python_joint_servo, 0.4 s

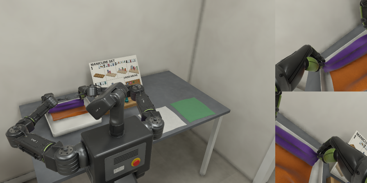R joints 95 19 -100 74 38 -52 75, 709 -53 86, 41 3 -91, 91 6 41, 0, tips 14 39 125, 21 52 125, 4 51 127, -13 46 122, -28 49 109. L joints 86 34 -85 80 35 -51 61, 709 155 90, 42 -2 -91, -90 6 -42, 0, tips 13 -39 124, 22 -50 126, 3 -50 126, -13 -47 122, -27 -49 110. Torso joints 276. Base. Camera -641 329 967, 72 -46 -51, -52 -86 5
right.servo_j([1.650, 0.331, -1.742, 1.285, 0.665, -0.910, 1.311])
right.gripper.move(0.000)
right.move_thumb(0.014, 0.039, 0.125)
right.move_index(0.021, 0.052, 0.125)
right.move_middle(0.004, 0.051, 0.127)
right.move_ring(-0.013, 0.046, 0.122)
right.move_little(-0.028, 0.049, 0.109)
left.servo_j([1.495, 0.586, -1.481, 1.405, 0.607, -0.897, 1.068])
left.gripper.move(0.000)
left.move_thumb(0.013, -0.039, 0.124)
left.move_index(0.022, -0.050, 0.126)
left.move_middle(0.003, -0.050, 0.126)
left.move_ring(-0.013, -0.047, 0.122)
left.move_little(-0.027, -0.049, 0.110)
torso.move(0.276)
base.move(0.000, 0.000, 0.000)

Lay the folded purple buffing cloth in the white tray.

right.servo_j([1.606, 0.402, -1.769, 1.499, 0.530, -1.006, 1.468])
right.move_thumb(0.018, 0.061, 0.116)
right.move_index(0.020, 0.042, 0.121)
right.move_middle(0.005, 0.042, 0.122)
right.move_little(-0.028, 0.050, 0.109)
left.servo_j([1.421, 0.673, -1.501, 1.607, 0.473, -0.955, 1.209])
left.move_thumb(0.017, -0.061, 0.116)
left.move_index(0.020, -0.037, 0.120)
left.move_middle(0.004, -0.044, 0.123)
